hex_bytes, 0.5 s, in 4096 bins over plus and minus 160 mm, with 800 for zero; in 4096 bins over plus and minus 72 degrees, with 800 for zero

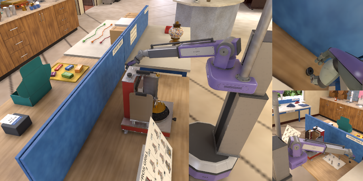R -60 957 1640, 0 100 0, -97 0 23, 40, tips 15 20 122, 24 75 123, 7 75 123, -9 32 78, -18 32 70. Base. Camera 1021, 0 59 81, 100 1 0

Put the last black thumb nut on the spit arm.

802818A1080080080090C800800800800800800800800800800800800800800800800800800
